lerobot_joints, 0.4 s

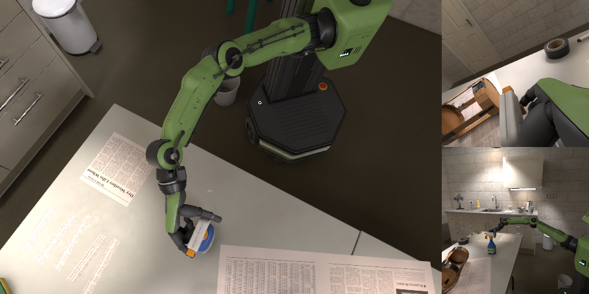R joints -34 119 43 47 -159, 578 -629 922, 61 60 -52, 56 -79 -25, 63, tips 15 -6 124, 15 99 125, 6 44 74, -10 40 66. Torso joints 380. Camera 654 -601 1681, -35 9 -93, 28 96 -1
{"j1.pos": -34.3, "j2.pos": 119.2, "j3.pos": 43.2, "j4.pos": 47.0, "j5.pos": -158.6, "grip.pos": 65, "thumb_x.pos": 15.4, "thumb_y.pos": -6.2, "thumb_z.pos": 124.2, "index_x.pos": 15.1, "index_y.pos": 99.3, "index_z.pos": 125.0, "middle_x.pos": 6.0, "middle_y.pos": 43.8, "middle_z.pos": 74.3, "ring_x.pos": -9.9, "ring_y.pos": 40.1, "ring_z.pos": 65.9, "t1.pos": 380.2}

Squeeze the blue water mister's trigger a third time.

{"j1.pos": -35.7, "j2.pos": 120.1, "j3.pos": 41.4, "j4.pos": 49.4, "j5.pos": -158.9, "grip.pos": 38, "thumb_x.pos": 16.8, "thumb_y.pos": 30.4, "thumb_z.pos": 124.2, "index_x.pos": 16.9, "index_y.pos": 61.9, "index_z.pos": 124.7, "middle_x.pos": 6.0, "middle_y.pos": 43.8, "middle_z.pos": 71.5, "ring_x.pos": -9.9, "ring_y.pos": 40.1, "ring_z.pos": 63.4, "t1.pos": 380.2}
